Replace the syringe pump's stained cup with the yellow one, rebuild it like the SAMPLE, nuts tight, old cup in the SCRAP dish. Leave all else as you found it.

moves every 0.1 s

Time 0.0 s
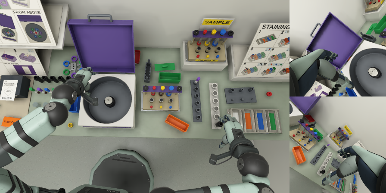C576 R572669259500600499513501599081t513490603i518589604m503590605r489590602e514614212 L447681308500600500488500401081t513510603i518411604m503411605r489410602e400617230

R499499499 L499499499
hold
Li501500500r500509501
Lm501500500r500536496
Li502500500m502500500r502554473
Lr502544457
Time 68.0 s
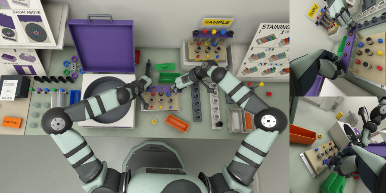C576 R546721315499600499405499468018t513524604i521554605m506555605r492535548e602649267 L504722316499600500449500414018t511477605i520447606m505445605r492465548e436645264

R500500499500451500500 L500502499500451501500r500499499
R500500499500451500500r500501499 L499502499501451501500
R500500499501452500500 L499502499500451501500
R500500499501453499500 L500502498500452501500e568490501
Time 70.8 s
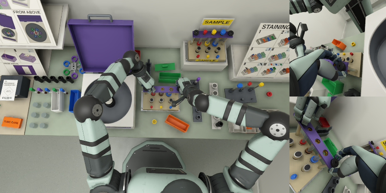C576 R547722315500600499492501600032t513517605i520562605m506562605r492534555e602639260 L504722317499600501430499571032t513483605i520439605m505439605r492466555e457646273

R499499500500555500500 L499499498499554500500
R499500499500551500500e432493508 L499499498499550500500
R499500499500545499500e433491498 L500500498499543500500
R499499498500530499500e453494495 L500500498499528501500
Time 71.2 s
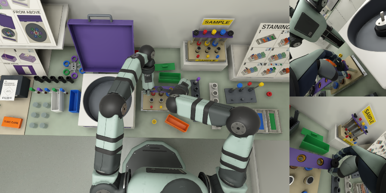C576 R546721315500600499559501581032t513517605i520562605m506562605r492534555e574634263 L504722316499600500493500600032t513483605i520439605m505439605r492466555e476652277

R499498498500512500500 L500499498500511501500
L500499498500502500500
R501500500
Rt500501500i500499500m499499500 Lt500499500i500501500
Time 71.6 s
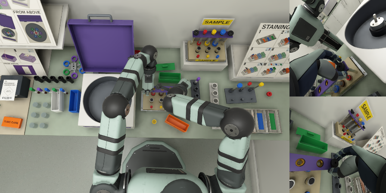C576 R546721315500600499563501578032t513517605i520562605m506562605r492534555e569634262 L504722316499600500498500600032t513483605i520439605m505439605r492466555e479653277

Rt500505500i500496500m499496500 Lt500495500i500504500m500504500
R500499499500498500500i500495500m500495500 L500499498500498500500t500494500i500505500
Rt500505500i500495500m500495500 L500499498500497500500t500494500i500505500m500504500
R500499498500498500500t500505500i500495500m500495500 Lt500495500i500505500m500504500
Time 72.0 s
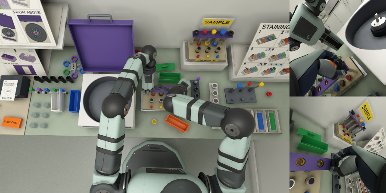C576 R546721315500600499561501579023t513521605i520557606m505557605r492534555e570634262 L503722316499600500495500600023t513478605i520444605m505443605r492466555e478652277

R500499498500497500500t500499500i500495500m500497500 L500500498500498500500t500500499i500505500m501500500
R500500499500497500500t500504499i500498499m500498499 L500500498500497500500t500497499i500501500m500501500
R500500499500493500500t500509498i499496499m500496498r500500499 L500499499501492500500t501491498i499503499m500503499r500500499
R500500498500486500500t501515496i499494498m500494497r500500497 L500499499501486500500t501485496i499505498m500506498r500500497
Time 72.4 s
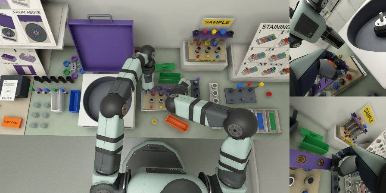C576 R546721315500600499554501584021t513522605i520556605m505556605r492534555e572633261 L503722316499600500486500599021t512477605i520445606m505443605r492466555e477652277

R500499498501472501500i499493498 L501499498501472500500t502484496i499507498m500507498
R500499499500456501500t500515496i499492498m500493498 L501499498501456500500m500508497
R501499499500447501500t500514496m500492498r500500498 L501499498501447500500r500500498
R501499499501445501500r500500498 L501499498501445500500r500500498
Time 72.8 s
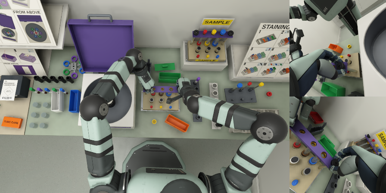C576 R546722315499600498491502600020t514523604i520555605m505556605r492534551e590632258 L503722316499600500428499569020t512477605i520446605m505444605r492466552e462647274

R501498499501444501500t500512497i499494499m500493498r500500498 L502499499501445500500r500500498e448493486
R501498499501444501500t500514496i499493498m500493497r500500498 L502499499501445500500
R500499500501444501500r500500498 L501499499501445500500m499506498r500500498
R500499500502444500500r500501498 L501499500501445500500
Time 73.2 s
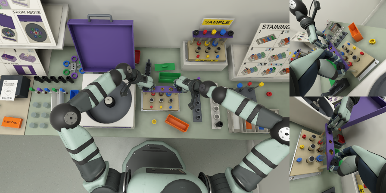C576 R546722315500600498420501560020t514522605i520554605m505555605r492534549e610639256 L503722316498600500400498493020t512477605i520446605m505444605r492466550e441644267

R500499500501444500500t499515496i499494498 L501499500501445500500
R500499500501444501500 L501499500501444500500m500506498r500499498
R500499500500444501500r500501499 L501499500501444500500
R500499500500443500500 L501499500501444500500e525484500
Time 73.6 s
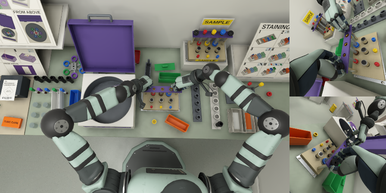C576 R546721315499600499402499482020t514523605i520555605m505555605r492535548e604644263 L504722316499600499438499422020t512477605i520446605m505444605r492465548e438639261

R500499499501444500500 L500500500501445500500
R500500499501446500500 L500500500501446501500r500499499
R500500499500446499500 L500499500501446501500
R499500499500445499500 L500499500501445501500
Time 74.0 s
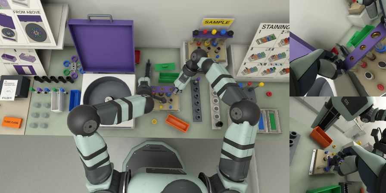C576 R546721315499600499446499416020t513524604i520556605m505556605r492536547e585650272 L504722316499600500513500401020t512477605i520446605m505444605r492464547e459632263

R499500499500451499500 L499499500501450500500
R499499499500461500500 L499499500501460500500
R499499499500476500500e479507502 L499499499501475500500e532504499
R500500498500490500500t499511497m500493498 L499499499501489501500
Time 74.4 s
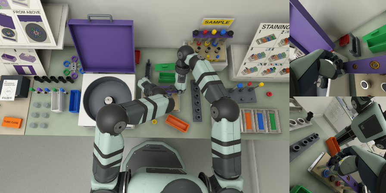C576 R546721315499600499493499400020t513524604i520556605m505556605r492536547e570654274 L504722316499600500559501419020t512477605i520446605m505444605r492464547e479633264

Rt499509497i499493498m500494498
Rt499510497m500494498 L499499500500500500500
Rt500510497i499495498
Ri499495499 L499499499
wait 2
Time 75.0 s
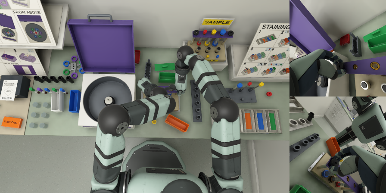C576 R546721315499600499493499400021t513522604i520555605m506556605r492536547e570654274 L504722316499600500560501420020t512477605i520446605m505444605r492464547e481633263

R499500498
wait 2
R499500498500507499500t500507499i499496499m500497499 L499499499500507500500t502489497i499505498m500505498
R499500498500516499500t500502500i500499500m500499500 L499499499500516500500t501497500i500501500m500501500
R499500498500533500500t500499500i500501500m500501500 L499499498499532500500t499500500i500499500m500499500
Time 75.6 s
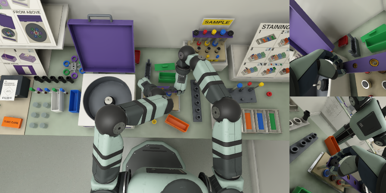C576 R546721315500600499482499402022t512521605i520555605m506556605r492536547e572653274 L504722316498600500550501413021t514477605i520445605m505444605r492464547e478631263

R499500499500547500500 L500500498499547499500t499500500
R500499499500553500500i500501500m500501500 L500500498499554499500t499500500i500499500m500499500
R500498499500553500500t500499500i500502500m500501500 L500500498499554499500t499501500i500499500m500499500
R499498499500553500500t501497500i500504500m500504500 L500499499500554499500t499503500i500497500m500496500
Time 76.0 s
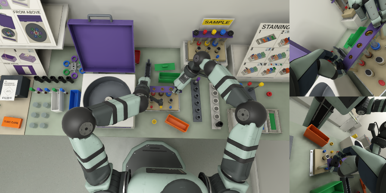C576 R546722315500600499420499440024t512520604i521557606m506558605r492536547e591647270 L504722316499600499479499402024t513479605i521443606m505442605r492464547e453631261

R499499499500553500500t501496500 L500499499500554499500t499506499i500495500m500495500r500501503
R500499499500554500500e541495479 L500499499500554499500t499504499r500502505e464523504
R501499499500555500500t500499500i500502500r500499502 L500499499500555500500i499498500m500499500r500502507
R501499500500555500500r500499504 L500500499500556500500t500499500
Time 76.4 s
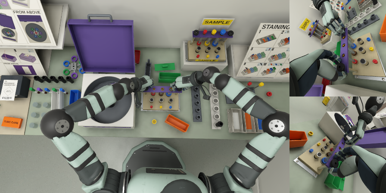C576 R546722315500600499401500517032t513517604i521561606m506561605r492535548e609644260 L504722316498600500415499448033t512483604i520439606m505437605r492466551e438639261

R500499500500555500500r500498505 L500500499499557500500t500499500m501501500r500500504
R499499499499555500500i499500500r500499505 L499500499499556500500
R499499499499555500500r500499504 L499500499499555500500
R500500500500556499500e463482506 L499500498499555500500
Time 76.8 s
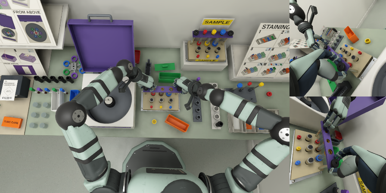C576 R546722314500600498446502584032t513517605i520561606m506561605r492534554e607638256 L504722316498600500404498528032t512483604i520439606m506438605r492466555e448643269

R499500500500556499500r500500502 L499500498499556500500
R499499499500555500500 L499500498499556500500
R499499500500555500500 L499500498499555500500
R500500500500551499500 L499500498499549500500
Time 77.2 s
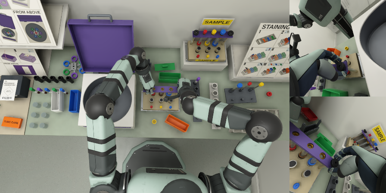C576 R546721315499600499525501597032t513517605i520561606m506561605r492534556e583631260 L504722316499600501457499590031t512483604i520439606m506439605r492466555e469650276

R499500499500544499500 L499499499499542501500
R499500498500528500500 L499499499499527501500
R500500498
R501499498500502500500
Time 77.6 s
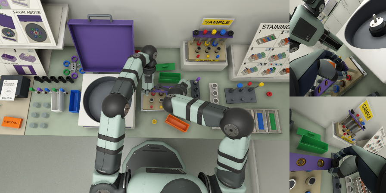C576 R546722315499600499563501578032t513517605i520561606m506561605r492534556e569634262 L503722316499600500498500600031t512483604i520439606m506439605r492466555e478653277

hold
Rt500501500i500498500m500499500 Lt500499500i500502500m500501500
R500500500500499500500t500505500i500495500m500495500 L500499498t500496500i500505500m500505500
R501500500500498500500i500494500 L501498498500498500500t500495500i500506500
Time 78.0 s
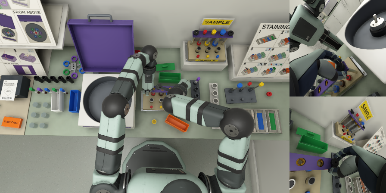C576 R546721315499600499563501578029t513518605i520559606m506560605r492534556e569633262 L503722316498600500497500600029t512482604i520441606m506440605r492466555e478653277

R501500499500497500500t500505500i500494500m500495500 Li500506500m500505500
Rt500505500i500499500m500495500 L501499498501498500500t500496500i500506500m500505500
R500499498500498500500t500502499i500498499m500499499 L500499498501497500500t500499500i500502500m500501500
R500499498500497500500t500507498i500495498m499497498r500500499 L500499499500497500500t501494499i500504499m500502499
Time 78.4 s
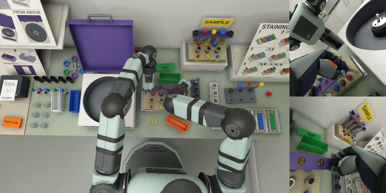C576 R546721315500600499560501580023t513522605i520557606m506557606r492534556e570633261 L504722316499600500493499600022t512479605i520445606m506444606r492466555e477652277

R500500499500492500500t500512497i499491498m499494497r500500497 L500499499500492500500t501488497i499506498m499505498r500500497
R500499499500485500500t500513497i499491498m499492498 L500499499500485500500t501485496i499507497m499507497
R500499498500470500500m500493498e535497497 L500499498501470500500i498507497
R500499498500454501500i499492498r500500498 L501499498501454500500t502485496i498509497m500508497r500500498
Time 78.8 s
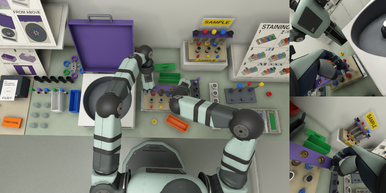C576 R546722315500600499538501593020t513523604i520555605m505555605r492534553e578632260 L504722316498600500468499595020t512477604i520446605m505445605r492466552e472651276

R500499498501446501500r500500498 L502499498501446500500r500500498
R500499498501445501500t501513496r500500498 L501499498501445500500i499509498r500500498
R500499499501445501500 L501499498501445500500m500506498r500500498e450490484
R500499499501444501500r500500498 L501499499501445500500t502487496i499507498m500505498r500500498
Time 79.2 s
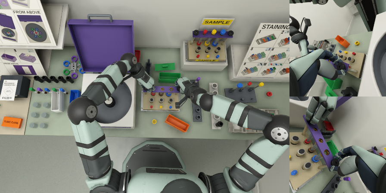C576 R546722315500600498459501591020t513523604i520555605m505556605r492534551e604636257 L504722316498600500409499541020t512478605i520447605m505446605r492466550e451644270

R500498499501444500500 L501499499501445500500t502485496m500505498r500499498
R499498499501444500500 L501499499501445500500t502486496r500499498
R499499499501444501500r500501498e496516515 L501499499502445500500t503484496
R500499499501443501500 L500499499501444500500m500506498r500499499
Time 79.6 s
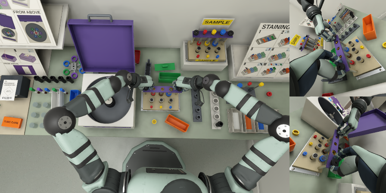C576 R546722315500600498405500531020t514523604i520555605m505555605r492534549e610643259 L504722316498600500408498461020t511479604i520447605m505445605r492465548e438640262

R500499499501444500500 L500499499501445500500i499507498e510487495
R500499499501444500500 L500500499501445501500t504484496r500499499
R500499498501445500500t499513497r499501499 L500500499501445501500
R500500498500446500500 L501500499501446501500
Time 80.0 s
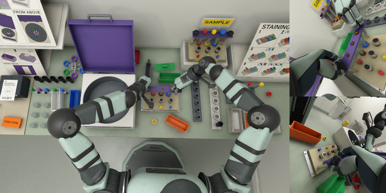C576 R546722315499600500413499450020t514523604i521555606m505555605r492535547e595647268 L504721316499600500466499406020t512477604i521446605m506444605r492464547e448633261

R500500498500446500500 L500500499501446501500
R500500498500446500500 L500500499501445501500
R500500498500452500500 L500500499501451501500e557508507
R500500498500463500500 L500500499501461500500
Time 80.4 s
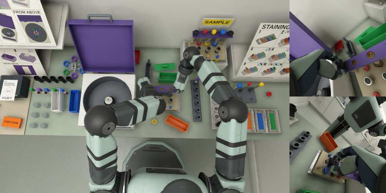C576 R546722315499600499473499404020t514523604i521555606m505555605r491536547e574652274 L504721316499600500541501409020t513477604i521446605m506445605r492464547e474631263

R500500498500478500500 L500500499501476500500
R500499498500491499500
hold
L500500498500500500500t502488497m499506498
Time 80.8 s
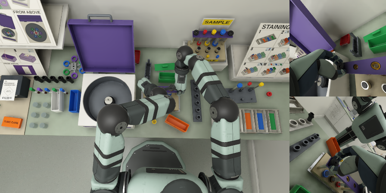C576 R546721315500600499493499400020t513523605i520555605m505555605r491536547e570654274 L504721316499600501559501420020t513477604i521446605m506445605r492464547e480633264

Lt502490497i498507498m499505498
Rt499512496m500495498r500501500 Lt502491498
R500500498500505500500t500506499i499497499m500498499 L500500498499505500500t501496499i499503499m500502499
R500499498500512500500t500499500i500501500m500501500r500499500 L500499498499512500500t499500500i501500500m501500500
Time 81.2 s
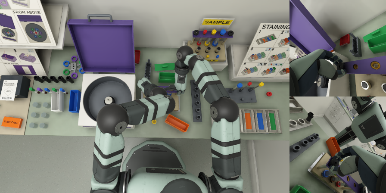C576 R546722315500600499490499400020t513522604i520555605m505555605r491536547e570653274 L504721316499600500557501418021t513478604i520445606m505445605r492464547e479632263

R500499498500527500500r500499500 L500499498500527500500t500501500i501500500m501499500
R500499498500544500500i500501500 L500500498499544500500t499501500i501500500
R500499498500553500500t501500500i500501500m500501500 L501500498499553499500i500499500m500499500
R500499499500553500500t501498500i500502500m500502500 L501499498499554499500t500502500i499498500m500498500e433509498
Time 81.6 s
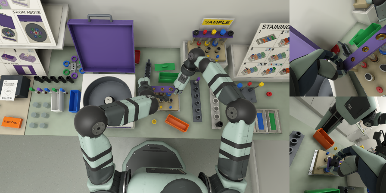C576 R546722315500600499437499422024t513520605i521556606m505557605r491535547e584649272 L504722316499600499504500400024t513479605i521443606m506442606r492464547e462630261

R499499499500552500500t501495500i500505500m500505500r500500501 L500499498500553499500t500505500i499494500m500495500r500501501
R499499499500553500500t500496500m500504500r500499504e548494481 L500499498500553499500t500504500i499495499m500496499r500501504
R500498499500554500500t499498500r501498505 L500498499500554500500r500502505
R501499500500554500500t499500500r501498505 L500499500500555500500m499500500r500502505
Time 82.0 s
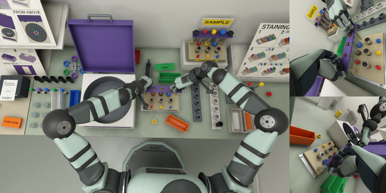C576 R546721315500600499400500490032t513517605i521561606m505561605r491534550e605645263 L504721316498600500432499427032t513483604i520439605m506438605r492465550e439637260

R501500500500555500500i499500500r500500505 L500499500500556500500m500501500r500501505
R500499500500556500500 L500499500499556499500
R500499499500555500500 L500500499499556500500i500501500
R500499499500555500500r500500501e486486498 L499500499500556500500r500500501
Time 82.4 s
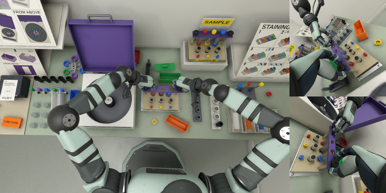C576 R546722314500600498425501567032t513517605i520561606m505562605r491534555e611641256 L504722316498600500400498502032t513483604i520438605m505439605r492466555e442642266

R499499500500555500500 L499499498499555500500
R499499500500554500500 L499500498499554500500
R499500499499554499500 L499500498499554500500
R499500499499554499500 L499499498499554500500
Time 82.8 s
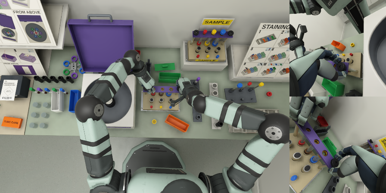C576 R546722315500600498497502600032t513517605i520561606m505562605r491534555e593633259 L504722316499600501433499574032t513483604i520439605m506439605r492466555e461647274

R500499500500553499500 L499499499499551500500
R500499499500547500500 L499500499499545501500
R500500499500535500500 L500500498499534501500
R500500499500517500500 L501499498500517500500
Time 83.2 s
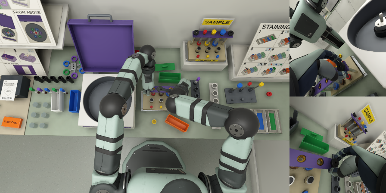C576 R546721315499600499560501580032t513517605i520561606m505562605r491534555e571633262 L504722316499600500494500600032t513483604i520439605m506439605r492466555e478652277

L500499498500504500500
R500499498
hold
Rt500504500i500496500m500497500 L500500499500499500500t500497500i500502500m500503500
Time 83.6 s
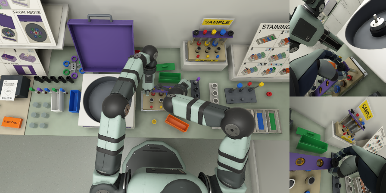C576 R546721315499600499563501578032t513517605i520561606m505562605r491534555e570634262 L504722316499600500498500600032t513483604i520439605m506439605r492466555e479652277

R500499500500499500500t500506500i500494500m500495500 L500500499500498500500t500495500i500504500m500505500
R500499499500498500500i500494500m500495500 L500499498500497500500t500495500
R500499499500497500500t500505500i500494500m500495500 Lt500495500i500503500m500505500
Rt500500499i500499500m500495500 L500499498500498500500t500501500i500503500m500505500
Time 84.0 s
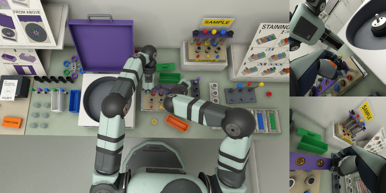C576 R546721315499600499561501579023t513521605i520557606m505557606r491534555e571633262 L504722316499600500495500600024t513479605i520443605m505443605r492466555e478652277

R500499498500498500500t500503499i500497499m500499499 L500499498500498500500t500501500i500503501m500502500
R500500498500494500500t501509498i499494498m500497498r500500499 L500500498500494500500i500504501m500499500
R500500498501488500500t501514496i499491497m500495497r500500497 L500499499501488500500t500496499i500499500m500502499
R500499498501477500500t501514496i499491497m500493497 L500499499501476500500t500490498i499502499m500505499r500500499
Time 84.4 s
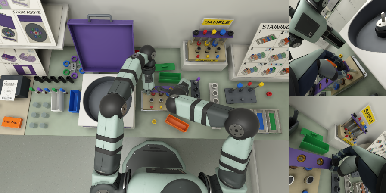C576 R546721315500600499553501585021t513523604i520556606m505556605r491534554e573633261 L504722316499600500485500599024t513480605i520445606m506444605r492466555e476651277

R500499499500460501500 L500499498501460500500t501488497i499503498m499506498r500500497
R500499499500449501500i499491498r500500498 L500499498501449500500i499504499
R500498498501445501500m500494498r500500498 L501499498501446500500t503489498i499505499m499507498
R499498498501444500500r500500498 L501499498501445500500t503488498i499505499m500507498r500500498e448491486
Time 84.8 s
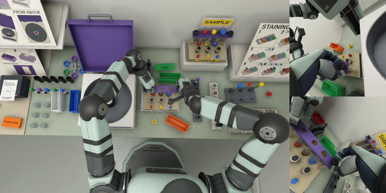C576 R547721315499600498487502599020t513523604i521556606m505556605r491534551e596633257 L504722316498600500425499566021t512479604i520445605m505446605r492466552e459646273

R499499499501444501500 L500498497501445500500t503486497r500500498
R499499499501444501500r500501498 L500498498501445500500t502486497m500504499r500500498
R499498499502444501500 L500499498501445500500t503485496m500506497r500500498
R499499499502444500500e502518512 L500499497501445500500i499505498r500500498
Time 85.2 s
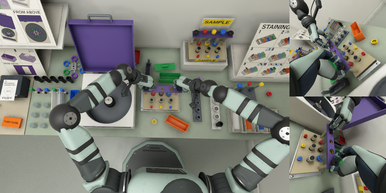C576 R546722315499600498418500557020t513523604i521555606m505555605r491535549e611641256 L504722316498600500401498489020t511479605i520446605m505446605r492466550e439643265

R499499499501444500500t501514496r500501498 L501499497501444500500t504485496m500507497r500499498
R500499498501444500500 L501500498501445500500
R500499498501444501500 L501500498501445500500r500499499
R500500498500444500500 L501500497501445500500
